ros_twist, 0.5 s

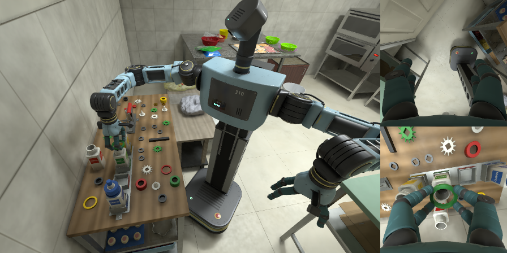R 460 -348 1042, 0 1 -100, 81 59 0, 35, tips 19 -26 130, 19 26 130, -19 26 130, -19 -26 131. L 362 340 1140, 0 0 -100, 0 -100 0, 112, tips 19 66 131, 19 -66 131, -19 -66 131, -19 66 131. Base. Camera 733 192 1628, -64 -39 -66, -56 83 5

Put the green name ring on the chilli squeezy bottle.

right_twist: {linear: {x: 0.000, y: -0.005, z: -0.012}, angular: {x: 0.00, y: 0.00, z: 0.00}}
right_gripper: {position: 0.020}
right_thumb: {thumb_x: 0.000, thumb_y: 0.000, thumb_z: 0.000}
right_index: {index_x: 0.000, index_y: 0.000, index_z: 0.000}
right_middle: {middle_x: 0.000, middle_y: 0.000, middle_z: 0.000}
right_ring: {ring_x: 0.000, ring_y: 0.000, ring_z: 0.000}
left_twist: {linear: {x: 0.000, y: 0.000, z: 0.000}, angular: {x: 0.00, y: 0.00, z: 0.00}}
left_gripper: {position: 0.112}
left_thumb: {thumb_x: 0.000, thumb_y: 0.000, thumb_z: 0.000}
left_index: {index_x: 0.000, index_y: 0.000, index_z: 0.000}
left_middle: {middle_x: 0.000, middle_y: 0.000, middle_z: 0.000}
left_ring: {ring_x: 0.000, ring_y: 0.000, ring_z: 0.000}
cmd_vel: {linear: {x: 0.000, y: 0.000}, angular: {z: 0.000}}
